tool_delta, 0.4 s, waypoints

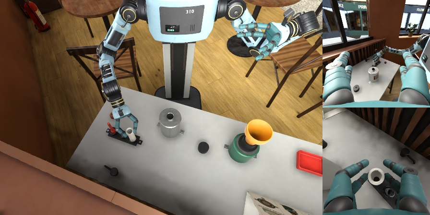R -197 834 369, 29 67 -68, -92 0 -39, 29, tips 19 -23 130, 19 23 131, -19 26 131, -19 -26 131. L 297 493 560, -95 7 -30, -30 1 96, 112, tips 19 66 131, 19 -66 131, -19 -66 131, -19 66 131. Base. Camera 960, -5 86 51, 100 5 0

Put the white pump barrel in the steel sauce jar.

R527497477500500500501t500500501i500501501m500498500r500502500 L500500500500500500500 B500500500
